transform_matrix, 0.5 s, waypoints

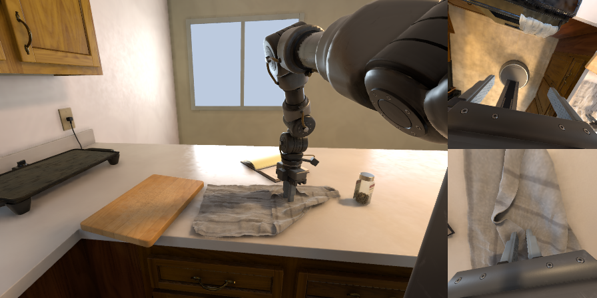R 78 -760 15, 0 0 -100, -44 90 0, 17. L 455 -45 405, 0 0 -100, 0 -100 0, 110. Camera 249 -50 432, 9 -95 -31, -100 -8 -2
right matrix: -0.899 -0.437 0.000 0.078 -0.437 0.899 -0.001 -0.760 0.001 -0.001 -1.000 0.015; gripper: 0.017
left matrix: 1.000 0.000 -0.001 0.455 0.000 -1.000 0.001 -0.045 -0.001 -0.001 -1.000 0.405; gripper: 0.110

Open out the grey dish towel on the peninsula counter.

right matrix: -0.897 -0.443 -0.003 0.084 -0.443 0.897 -0.001 -0.772 0.003 0.001 -1.000 0.015; gripper: 0.000
left matrix: 1.000 0.000 0.000 0.455 0.000 -1.000 0.000 -0.045 0.000 0.000 -1.000 0.405
